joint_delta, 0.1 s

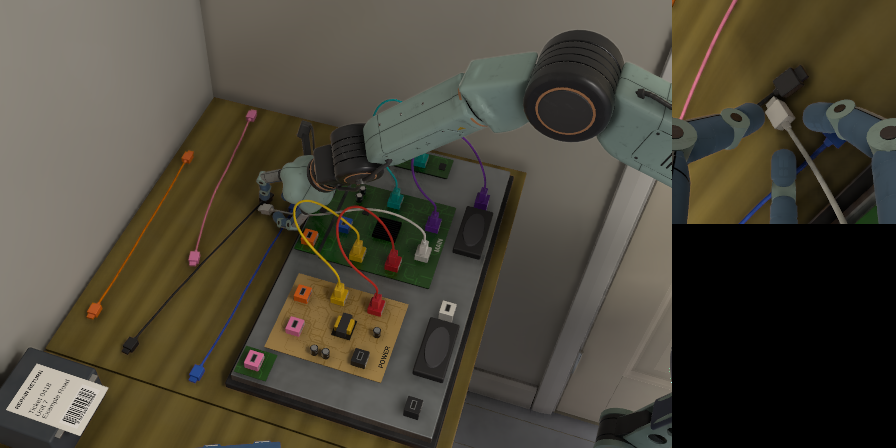R joints 4 60 69 141 -9 29, 762 -78 857, 60 -15 -79, -80 -12 -58, 31, tips 0 -23 147, 20 11 147, -21 12 146. Torso joints 306. Base. Camera 368 783 1907, 21 -61 -76, -95 -32 0

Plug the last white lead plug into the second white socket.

R507504506532533487491t500505500i496498500m504498500 B500500500
